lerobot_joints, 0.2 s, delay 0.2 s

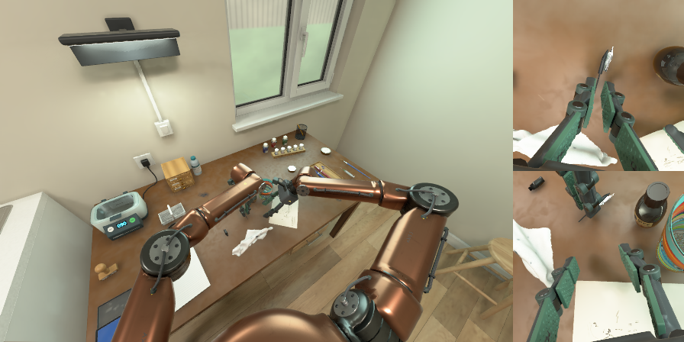R joints 39 99 -35 124 110 -46 -29, 573 -341 808, 29 49 -82, 87 -50 1, 60. L joints 112 -2 -85 51 101 -82 -104, 627 -247 785, 0 0 -100, 3 -100 0, 12. Torso joints 232. Camera 198 -44 1532, 61 -38 -70, -53 -85 0
{"right_j1.pos": 38.8, "right_j2.pos": 99.4, "right_j3.pos": -34.8, "right_j4.pos": 123.6, "right_j5.pos": 109.9, "right_j6.pos": -45.5, "right_j7.pos": -29.0, "right_grip.pos": 43, "left_j1.pos": 111.6, "left_j2.pos": -1.8, "left_j3.pos": -84.6, "left_j4.pos": 51.3, "left_j5.pos": 101.4, "left_j6.pos": -81.7, "left_j7.pos": -103.8, "left_grip.pos": 8, "t1.pos": 231.8}

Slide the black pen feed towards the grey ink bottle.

{"right_j1.pos": 38.8, "right_j2.pos": 99.4, "right_j3.pos": -34.8, "right_j4.pos": 123.6, "right_j5.pos": 109.8, "right_j6.pos": -45.5, "right_j7.pos": -28.9, "right_grip.pos": 43, "left_j1.pos": 110.4, "left_j2.pos": -2.0, "left_j3.pos": -85.1, "left_j4.pos": 51.6, "left_j5.pos": 100.6, "left_j6.pos": -80.8, "left_j7.pos": -102.6, "left_grip.pos": 8, "t1.pos": 231.8}
